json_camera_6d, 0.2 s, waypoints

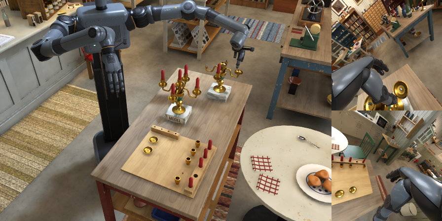R -227 -133 1400, 0 77 63, 30 60 -74, 96, tips 17 -13 122, 29 106 123, 6 107 125, -18 107 121. L 455 -297 1848, 0 78 63, -37 59 -72, 70, tips 16 -4 124, 27 -90 125, 6 -90 125, -13 -40 66. Base. Camera 1205, 0 -78 -63
{"right": {"position": [-0.227, -0.133, 1.400], "rotation": [0.952, -0.192, 0.236, 0.305, 0.602, -0.738], "gripper": 0.096, "thumb": [0.017, -0.013, 0.122], "index": [0.029, 0.106, 0.123], "middle": [0.006, 0.107, 0.125], "ring": [-0.018, 0.107, 0.121]}, "left": {"position": [0.455, -0.297, 1.848], "rotation": [0.931, 0.228, -0.285, -0.365, 0.588, -0.722], "gripper": 0.070, "thumb": [0.016, -0.004, 0.124], "index": [0.027, -0.090, 0.125], "middle": [0.006, -0.090, 0.125], "ring": [-0.013, -0.040, 0.066]}, "base": [0.000, 0.000, 0.000]}

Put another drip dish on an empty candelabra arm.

{"right": {"position": [-0.227, -0.133, 1.400], "rotation": [0.953, -0.192, 0.236, 0.305, 0.602, -0.738], "gripper": 0.096, "thumb": [0.017, -0.013, 0.122], "index": [0.029, 0.106, 0.124], "middle": [0.006, 0.107, 0.125], "ring": [-0.018, 0.107, 0.121]}, "left": {"position": [0.454, -0.298, 1.848], "rotation": [0.930, 0.229, -0.286, -0.366, 0.590, -0.720], "gripper": 0.070, "thumb": [0.016, -0.003, 0.124], "index": [0.027, -0.089, 0.125], "middle": [0.006, -0.089, 0.125], "ring": [-0.013, -0.040, 0.067]}, "base": [0.001, 0.000, -0.005]}
